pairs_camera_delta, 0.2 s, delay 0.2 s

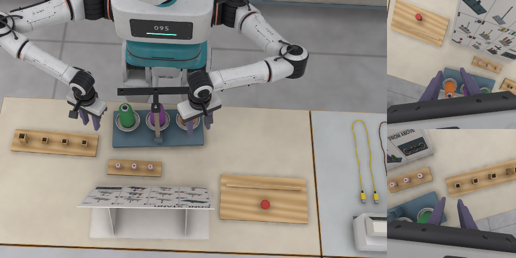R -367 -19 1697, -8 49 87, -89 -43 16, 36. L 17 -1 1553, 0 49 87, -90 38 -21, 52. Base. Camera 1677, 4 -42 -91

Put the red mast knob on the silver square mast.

R: position x=+0 y=+0 z=+0 | L: position x=+63 y=+67 z=+27 rotation rx=+1.4 ry=-5.0 rz=-9.2 | base forward=+0 left=+0 turn_left=+0.0
